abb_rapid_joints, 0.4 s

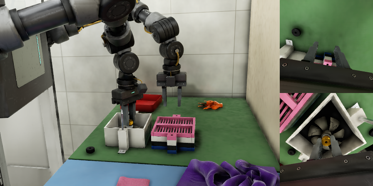R joints 110 -15 -118 97 -54 16 60, 421 72 66, 0 0 -100, -62 -79 0, 22. L joints 109 19 -126 88 -61 19 58, 582 207 82, 0 0 -100, 99 -17 0, 44. Torso joints 655. Base. Camera 500 -850 419, -4 96 -27, 100 3 -5
T_ROB_R: MoveAbsJ [110.2,-14.9,-118.3,96.9,-54.2,15.7,59.9], vmax, fine, tool0;
T_ROB_R: g_MoveTo 22.1;
T_ROB_L: MoveAbsJ [108.9,19.2,-126.2,88.0,-60.7,18.7,58.2], vmax, fine, tool0;
T_ROB_L: g_MoveTo 43.9;
Set_torso [654.9];
Set_base [0.0,0.0,0.0];

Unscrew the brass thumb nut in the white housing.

T_ROB_R: MoveAbsJ [111.7,-15.7,-119.9,97.1,-52.0,16.7,5.7], vmax, fine, tool0;
T_ROB_R: g_MoveTo 0.1;
T_ROB_L: MoveAbsJ [108.9,19.2,-126.1,88.1,-60.7,18.7,58.2], vmax, fine, tool0;
